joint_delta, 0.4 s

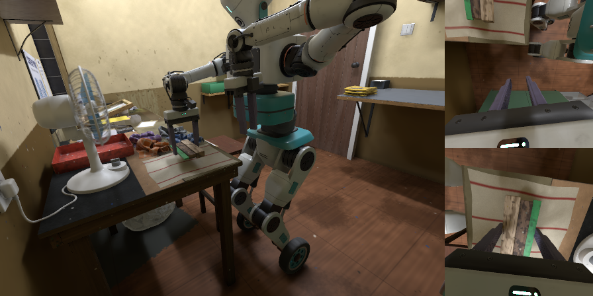R joints 76 18 -83 97 77 -94 -12, 426 -31 808, 0 -1 -100, 100 -1 0, 86. L joints 127 55 -115 135 111 -84 -6, 296 219 926, -6 5 -100, -98 -20 5, 40. Torso joints 297. Base. Camera 714 744 1134, -47 -79 -38, -84 53 -6

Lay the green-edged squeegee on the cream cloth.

R471491480483467531489496 L475507507535454537447500 B500500500
